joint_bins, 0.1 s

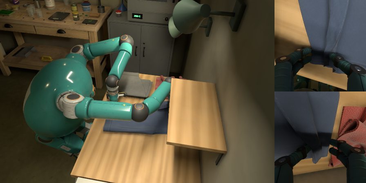R joints 112 45 -75 71 88 -67 -36, 680 -46 831, 27 25 -93, 0 97 26, 42, tips 0 -30 145, 12 29 147, -12 29 147. L joints 137 27 -91 120 -78 73 26, 294 -58 830, 2 6 -100, -3 -100 -6, 42, tips 0 30 146, 12 -29 147, -12 -29 147. Torso joints 357. Base. Camera 285 -972 1783, 12 74 -66, 99 -14 3

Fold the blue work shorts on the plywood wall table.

128 127 128 127 128 129 128 85 128 128 128 128 128 128 128 128 128 128 129 128 129 127 128 128 84 128 128 128 128 128 128 128 128 128 128 128 128 128
